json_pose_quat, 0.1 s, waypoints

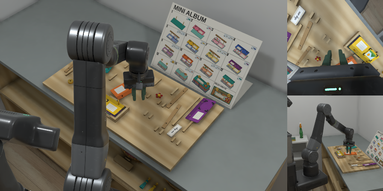R 512 13 95, -1 1 -100, -46 89 1, 23. Camera -381 -340 1145, 63 24 -74, 35 -94 0
{"arm": {"position": [0.512, 0.013, 0.095], "rotation": [0.006, 0.237, -0.972, -0.005], "gripper": 0.023}}

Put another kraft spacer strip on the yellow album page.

{"arm": {"position": [0.529, -0.095, 0.075], "rotation": [0.002, -0.025, -1.000, -0.002]}}
